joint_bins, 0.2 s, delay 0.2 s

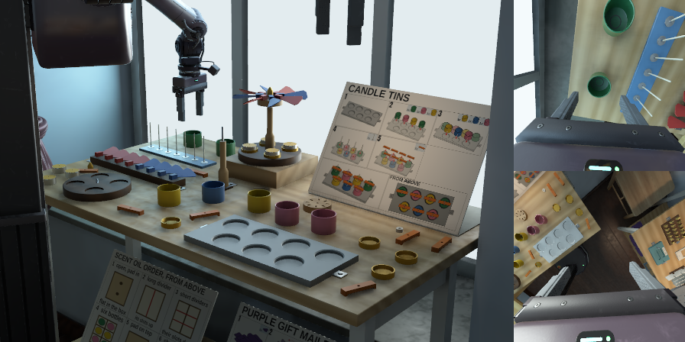R joints 0 138 -4 101 -74 46 106, 393 -471 495, 0 0 -100, 0 -100 0, 110. L joints 78 63 -128 44 -48 28 -148, 416 650 98, 0 0 -100, -79 -62 0, 76. Torso joints 895. Base. Camera -107 -1598 665, 30 90 -31, 95 -31 0

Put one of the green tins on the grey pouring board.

128 128 128 128 128 128 128 255 113 118 130 114 138 135 134 176 128 128 128 128
